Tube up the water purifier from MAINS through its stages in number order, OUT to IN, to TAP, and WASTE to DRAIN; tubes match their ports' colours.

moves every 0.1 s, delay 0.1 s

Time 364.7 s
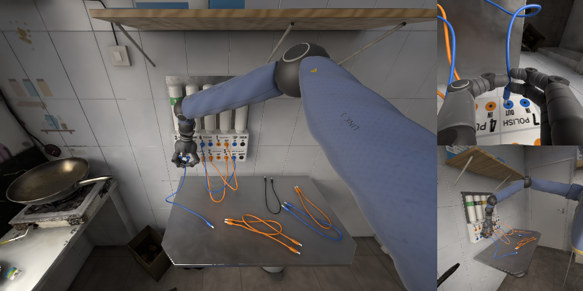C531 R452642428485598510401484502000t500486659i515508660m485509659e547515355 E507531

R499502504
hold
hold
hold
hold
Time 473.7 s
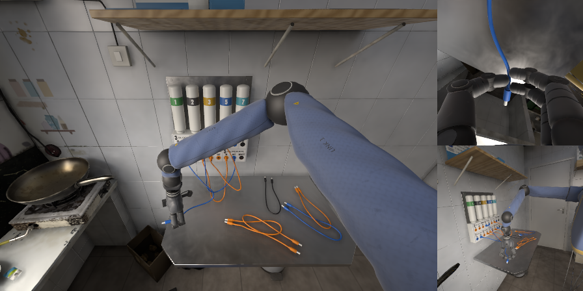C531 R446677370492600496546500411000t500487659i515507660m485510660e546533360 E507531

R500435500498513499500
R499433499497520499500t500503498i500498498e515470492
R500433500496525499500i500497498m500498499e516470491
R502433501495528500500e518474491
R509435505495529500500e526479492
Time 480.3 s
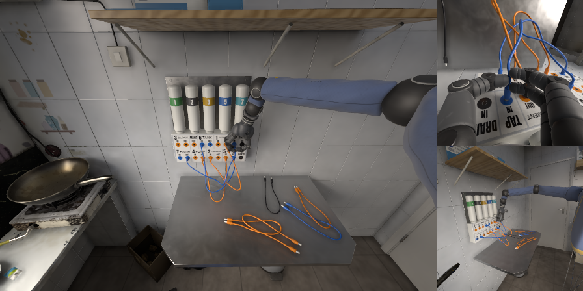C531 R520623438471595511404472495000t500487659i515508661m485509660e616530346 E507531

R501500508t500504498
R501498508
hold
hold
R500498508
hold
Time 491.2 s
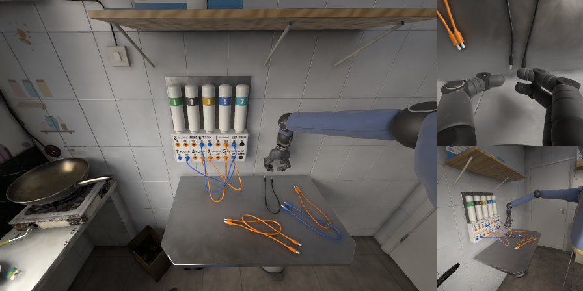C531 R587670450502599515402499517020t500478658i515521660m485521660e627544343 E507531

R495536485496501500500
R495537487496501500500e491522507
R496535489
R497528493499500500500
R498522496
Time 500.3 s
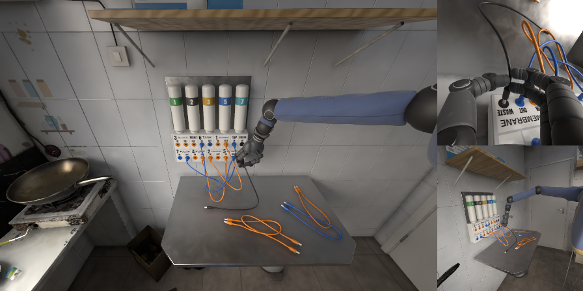C531 R534644430471595510406473481000t500488659i515510660m485509660e627532340 E507531

hold
hold
hold
hold
hold
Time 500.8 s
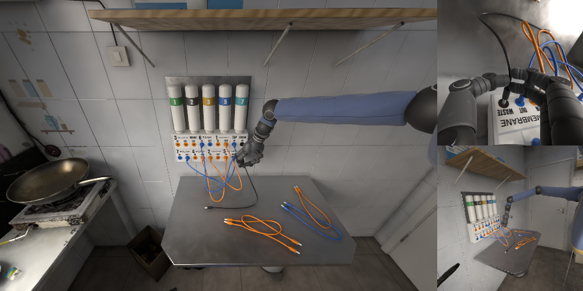C531 R534644430471595510406473480000t500488659i515510660m485509660e628532340 E507531

hold
hold
hold
R498499501
R497500502
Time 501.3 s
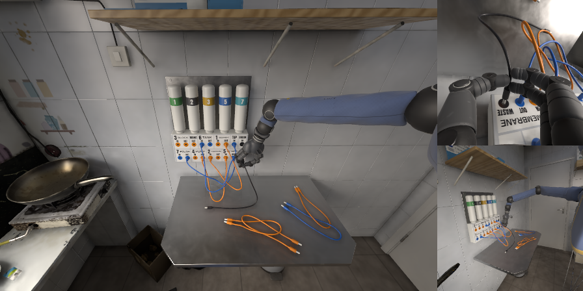C531 R534644430471595510406473480000t500488659i515510660m485509660e628532340 E507531

R497502505
R497503506
R497502505
R497500504
R498499502
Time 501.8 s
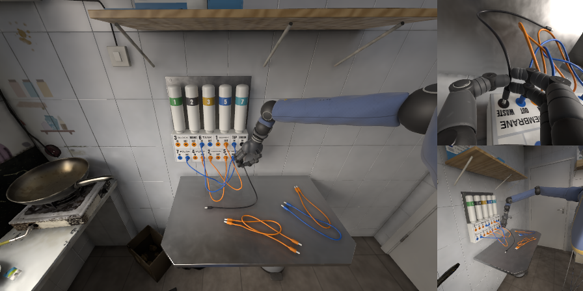C531 R533646433471595510406473480000t500488659i515510660m485509660e626533342 E507531

hold
hold
hold
hold
hold
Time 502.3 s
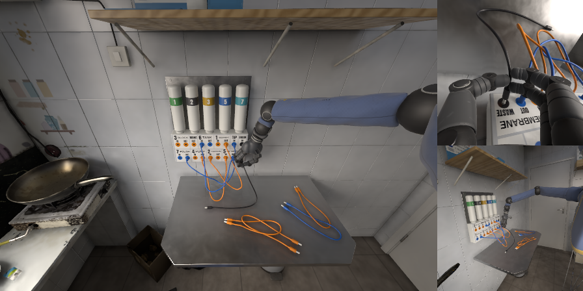C531 R532646433471595510406473480000t500488659i515510660m485509660e625534342 E507531

R500498500
R500498501
R499499502
R498500503
R497501504
R497501504
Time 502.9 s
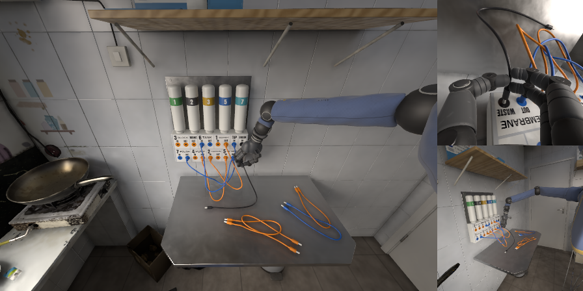C531 R532646435471595510406473480000t500488659i515510660m485509660e625534343 E507531

R498500503
R498500503
R499499503
R499497503
R500495503
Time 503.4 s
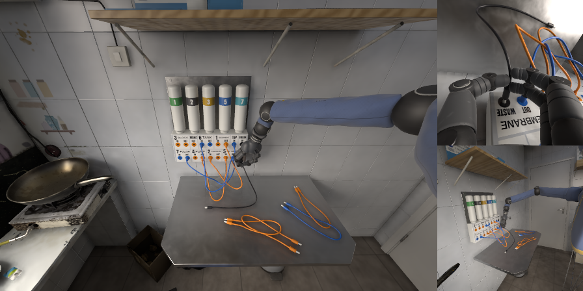C531 R532647436471595511406473480000t500488659i515510660m485509660e623535344 E507531

R499494503
hold
hold
hold
hold
R498496504
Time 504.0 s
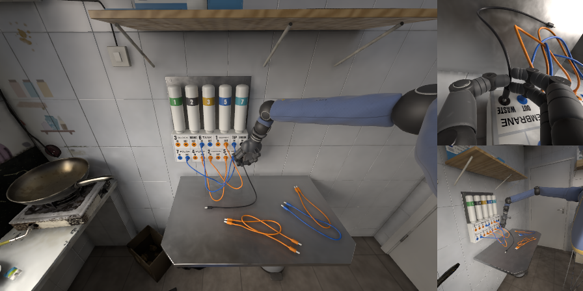C531 R532646436471595511406473480000t500488659i515510660m485509660e623534344 E507531

R498496505
R498494506
R498493505
R498494506
R498497507
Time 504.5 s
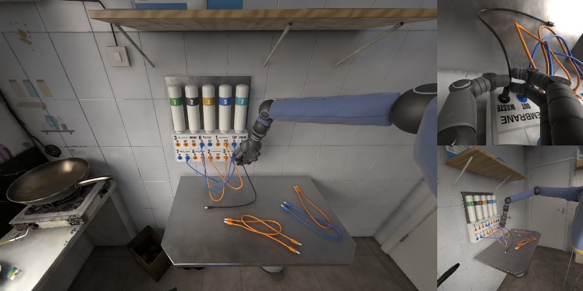C531 R532646437471595511406474479000t500488659i515510660m485508660e622534344 E507531

R499497507
R499495508
hold
hold
hold
R500495505
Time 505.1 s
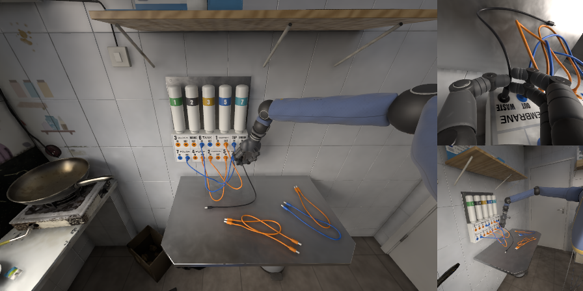C531 R532646439471595511406474479000t500489659i515510660m485508660e621534345 E507531

R500495504
Rt500501498i500499499m500500499
Rt500497499i500503499m500504499
Rt500494500i500506500m500507500
Rm500507500
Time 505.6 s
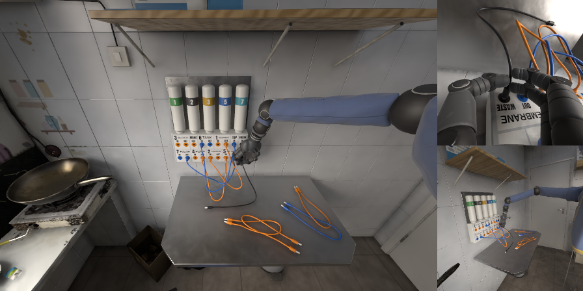C531 R532646438471595511406474479001t500487658i515512660m485510659e622534344 E507531

Ri500504500m500507501
R498495501m500506501
Ri500501500m500506501
R499494500499501499500i500499500
R499495500503501492500i500499500e485487505
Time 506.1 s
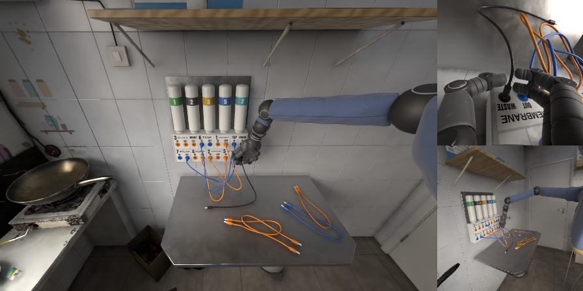C531 R532646438471595511406474479011t500483659i515517660m485516660e622534344 E507531

R498497499507500485500
R497498497510499479500
R497501496511496477500
R499502497510489478500m500499500
R500502499507483480500e466481508
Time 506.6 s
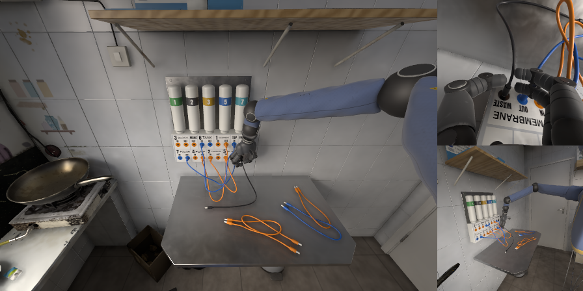C531 R533646438499596527404506472012t500482659i515516660m485519660e611524347 E507531

R501501499503483485500m500499500
R500499500501486489500m500499500
R501500499501491494500m500499500
R500500499
hold
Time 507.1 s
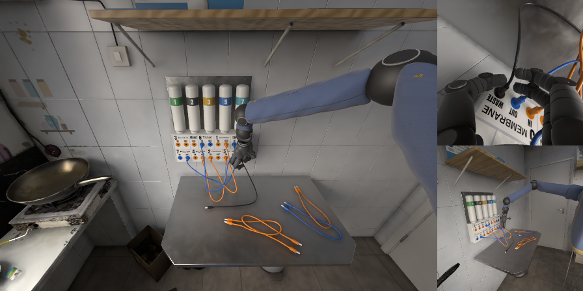C531 R534646438509594533417525451011t500482659i515517660m485516660e602517349 E507531

hold
hold
R499499498t500505500i500495500m500495500
hold
R499499502t500505500i500495500m500495500
R500499506t500504500i500495500m500495500
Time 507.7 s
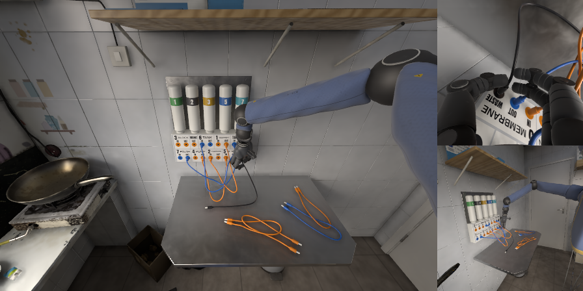C531 R533646438509594533417525451005t500486659i515514660m485513660e602517349 E507531

R500499508t500504500i500499499m500495500
R500499509t500503500i500499499m500495500
R499499509t500499500i500497499m500499500
R499499510t500501498i500493497m500497498
R500499511t500501499
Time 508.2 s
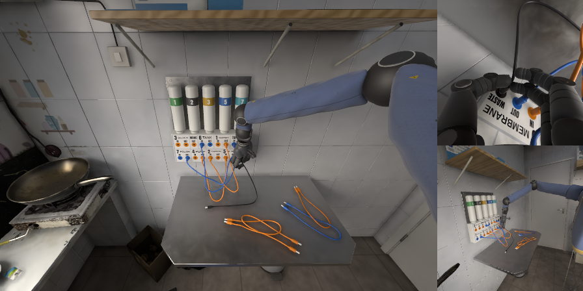C531 R533647441510594533417526451001t500491658i515517662m485511661e600518350 E507531

R501498511
R501498511m500494499
R501499509
Rt500501499i500493497m500493498
hold
